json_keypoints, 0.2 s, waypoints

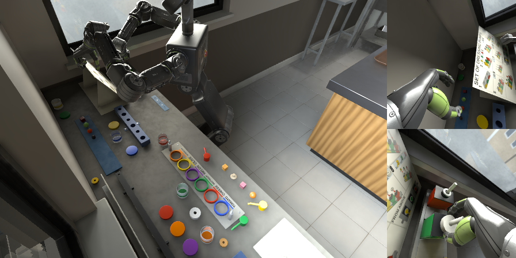R 459 -12 142, 0 -3 -100, 46 -89 2, 38, tips 13 19 124, 25 72 126, 6 73 125, -10 43 56, -22 42 51. L 422 334 345, 1 0 -100, -100 0 -1, 59, tips 15 -10 124, 24 -84 126, 7 -84 125, -10 -40 66, -21 -39 59. Base. Camera -284 1176 962, 15 -67 -73, -97 -23 1
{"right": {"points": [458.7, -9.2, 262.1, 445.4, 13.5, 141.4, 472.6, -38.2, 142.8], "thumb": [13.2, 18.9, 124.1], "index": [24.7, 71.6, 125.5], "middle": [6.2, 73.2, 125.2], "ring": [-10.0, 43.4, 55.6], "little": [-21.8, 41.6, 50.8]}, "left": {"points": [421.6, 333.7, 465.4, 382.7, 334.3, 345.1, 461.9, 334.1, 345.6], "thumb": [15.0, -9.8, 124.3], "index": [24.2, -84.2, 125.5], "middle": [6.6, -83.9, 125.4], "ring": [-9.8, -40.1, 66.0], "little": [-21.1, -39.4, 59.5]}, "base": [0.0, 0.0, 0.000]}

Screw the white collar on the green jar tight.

{"right": {"points": [458.4, -10.5, 261.1, 448.6, 5.7, 140.6, 468.6, -33.2, 141.7], "thumb": [28.6, 50.0, 115.1], "index": [21.8, 56.5, 121.3], "middle": [5.2, 57.5, 120.1], "ring": [-10.2, 43.7, 55.4], "little": [-21.3, 41.1, 51.4]}, "left": {"points": [421.6, 333.4, 465.4, 382.8, 334.0, 345.2, 461.7, 333.8, 345.7], "thumb": [14.9, -10.1, 124.3], "index": [24.2, -85.0, 125.5], "middle": [6.7, -83.7, 125.4], "little": [-21.7, -39.5, 59.0]}}
